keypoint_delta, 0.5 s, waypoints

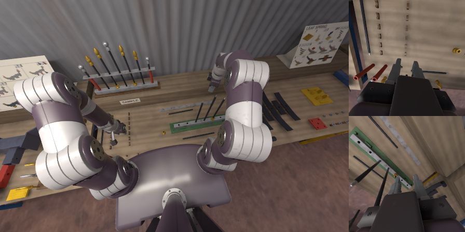R 237 570 525, 4 98 19, 31 -19 93, 35. L -334 705 273, -6 99 14, 100 6 7, 32. Base. Camera 900, 0 87 48, 100 0 0

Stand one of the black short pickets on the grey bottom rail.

R415612523509498469473511476 L437494498513499477516505459 B500500500
